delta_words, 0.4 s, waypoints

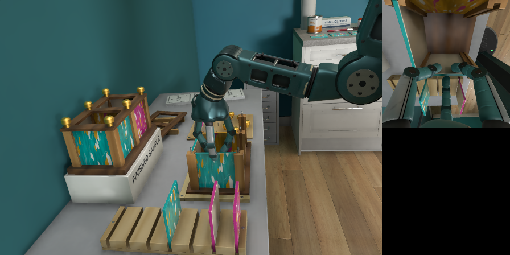R 19 397 731, 2 100 -6, 77 -6 -63, 25, tips 0 -21 152, 18 10 153, -18 10 152. Base. Camera 525, -4 40 91, 99 11 0

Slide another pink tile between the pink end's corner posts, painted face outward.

R left 4 up 36 near 53 tipaway 2 ccw 9 tipleft 1 open 3t500498500i501501500m499501500
